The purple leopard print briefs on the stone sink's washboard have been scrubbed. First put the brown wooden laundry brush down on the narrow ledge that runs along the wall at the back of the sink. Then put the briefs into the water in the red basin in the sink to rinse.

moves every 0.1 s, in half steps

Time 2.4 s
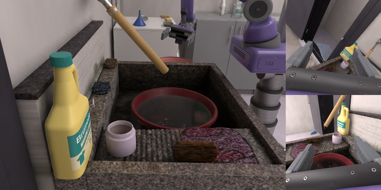C527 R534559488462507408408485537094e555481527 L646507401425507434436467569094e719451487

hold
R499502494504500498500
R498508489513498494500
R497512479522494492500
R496516473528492490500
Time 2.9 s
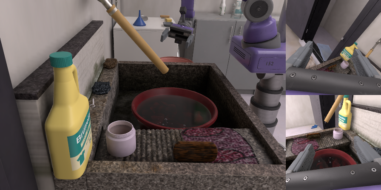C527 R533561485465519408407485532094e557478524 L646506401425507434436467569094e719451487

R496518469531492489500
R498520466534492488500
R499522464535490489500
R500522462536488492500
R502522461535488494500
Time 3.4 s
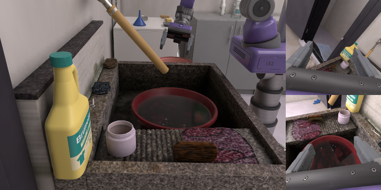C527 R533566476476549416403486519094e566467515 L646506401425507434436467569094e719451487

R503522459537486495500
R505522456537486498500
R509524453536486499500
R510526452534484503500
R511526450533482504497
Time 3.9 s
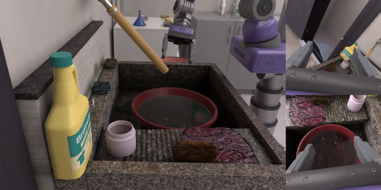C527 R535573463487574434402483500094e573462509 L646506401425507434436467569094e719451487

R514526445532480506500
R515526440531478508492
R517528437530478509500
R519528434527476513490
R519526429522474514500
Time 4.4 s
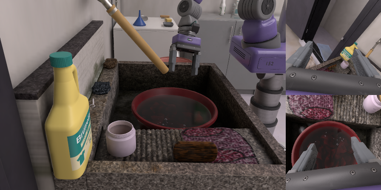C527 R539580446492588454406477474082e572463501 L646506401425507434436467569094e719451487

R521526426518472516496
R523526424515470517500
R522526421512468515495
R520524420507466514500
R519522422504464512496
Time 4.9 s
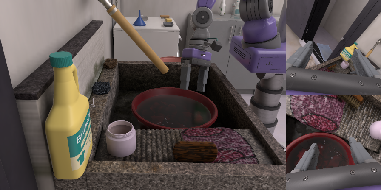C527 R544586428491592461420470448073e572469483 L646507401425507434436467569094e719451487

R517520425501464510500
R514518426499464509500
R510514428497462508500
R504512434498462506500
R500510438498462503500
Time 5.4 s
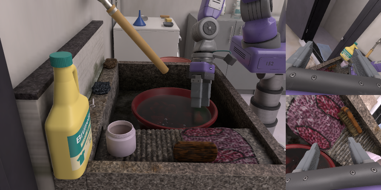C527 R548591407499591459447464423069e573477470 L646506401425507434436467569094e719451487

R493510441499462502497
R487506446502462501500
R482504450503462499500
R475500453503464499500
R468500458504464500500
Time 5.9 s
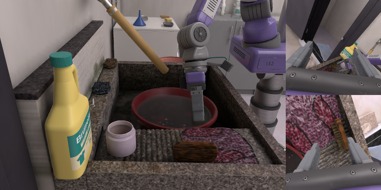C527 R543592393513592463477466409066e571489461 L646506401425507434436467569094e719451487

R467498467504470500500
R470498476504476500500
R481496485504484500500
hold
hold
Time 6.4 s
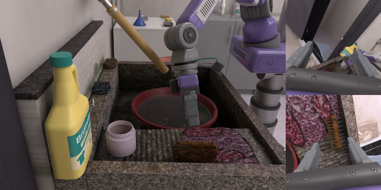C527 R538592388518593469492470405066e569500456 L646506401425507434436467569094e719451487

R501506498
R502528489
R505556482
R506568475500498500500
R506568475
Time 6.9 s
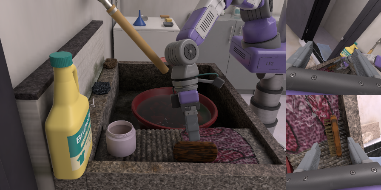C527 R539603384519593469493470405066e569508453 L646507401425507434436467569094e719451487

R506556480
R504544486
R502530489
R500522493
R500512496
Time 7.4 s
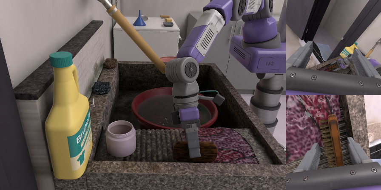C527 R539613381519593469493469405066e569520450 L646506401425507434436467569094e719451487

hold
hold
R500498500500500500460
R500500500500500500460
R500500500500500500460
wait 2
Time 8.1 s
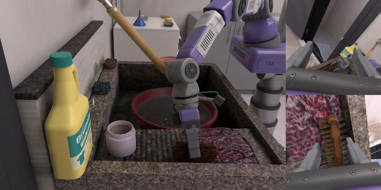C527 R540613381519593469493469405053e569521450 L646506401425507434436467569094e719451487

R500500500500500500460
R500500500500500500462
hold
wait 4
R500482504499500502500
R501466513499504502500
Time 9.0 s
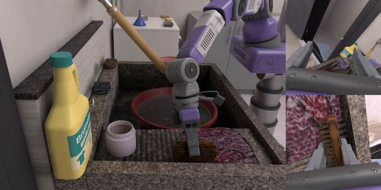C527 R540613381519593469493469405037e569519450 L646507401425507434436467569094e719452487

R506458528498512506500
R511464545499520509500
R513474558497528512500
R512490567499532513500
R512500574499534513500
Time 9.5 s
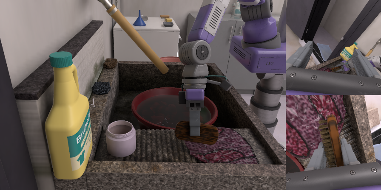C527 R542604394503593464477466409037e571496456 L646506401425507434436467569094e719451487

R507506578500536514500
R501506584501536513500
R492504590501536510500
R476496596500536507500
R464488600501536506500
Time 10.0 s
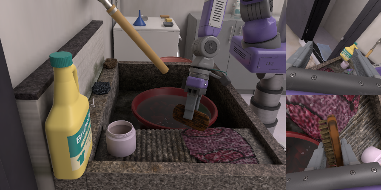C527 R541605417481592467452462421037e569484467 L646507401425507434436467569094e719452487

R452480597499532502500
R442474591498528499500
R429472585497524498500
R424472577496522495500
R416476572494522494500
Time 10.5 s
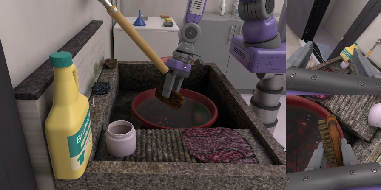C527 R524598440474592471434461436037e562478484 L646506401425507434436467569094e719452487

R408480562494524494500
R402486553494524494500
R398492541493526496500
R391498525495528497500
R389504510495532497500
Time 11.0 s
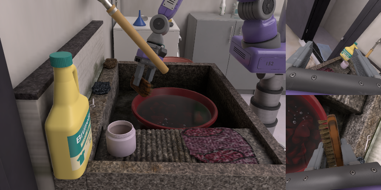C527 R501595453472592471420462454037e557483489 L646506402425507434436467569094e719451487

R390508486494534498500
R392510471493534500500
R399512454492534502500
R406516442492534502500
R421520438493530503500
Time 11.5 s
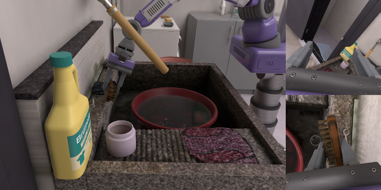C527 R470598445465591476409461486037e552505475 L646506402425507434436467569094e719451487

R439524444496524502500
R459524457496516502500
R471524472498510503500
R481522485
R492520490
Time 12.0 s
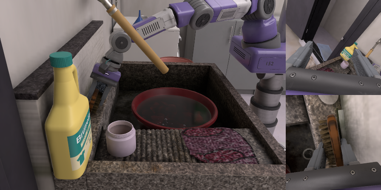C527 R459604435461590479408460499037e549531474 L646506401425507434436467569094e719452487

R496510495
R501508498498500499500
hold
hold
R500504500
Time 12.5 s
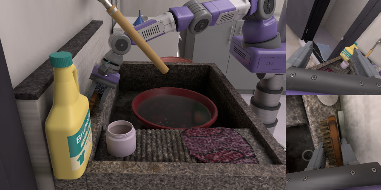C527 R459605434460589479409459499037e549534475 L646506401425507434436467569094e719451487

R499502502499500497519
hold
hold
hold
hold
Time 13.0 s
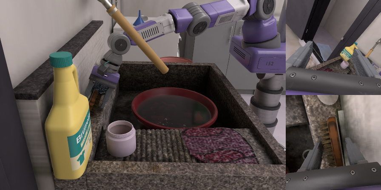C527 R458605435461590479408460500056e548536476 L646507401425507434436467569094e719452487

hold
R506484502
R514466504
R521452501
R523454508
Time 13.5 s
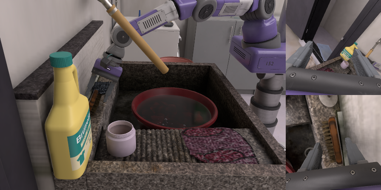C527 R461598435461590479408460500056e550523472 L646506401425507434436467569094e719451487

R532464521497502498500
R545478534492506495500
R563486546489508491500
R579490551488510490500
R591490547486510489500
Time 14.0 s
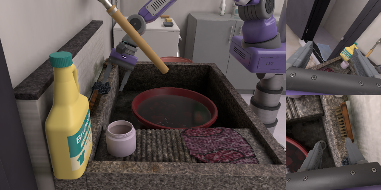C527 R477592445465589473407466509056e555497475 L646506401425507434436467569094e719452487

R599488538486510489500
R605486525488510490500
R607486512489512491500
R608488495492512490500
R606492483492510490500
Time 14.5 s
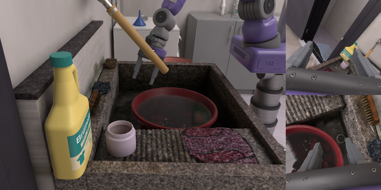C527 R502589449468589467406474520056e561477489 L646506402425507434436467569094e719452487

R602498468492510490500
R595502456494512491504
R590508441497512491500
R585512434497510491514e508502469
R581516426497510491500e508510458
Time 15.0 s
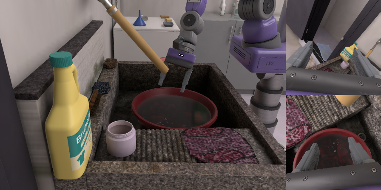C527 R529590434472590466407483532070e564473491 L646506401425507434436467569094e719451487

R575518424498510492511
R571518422498510492500
R568518420498510492510
R567520417499510490500
R566520416498510489503
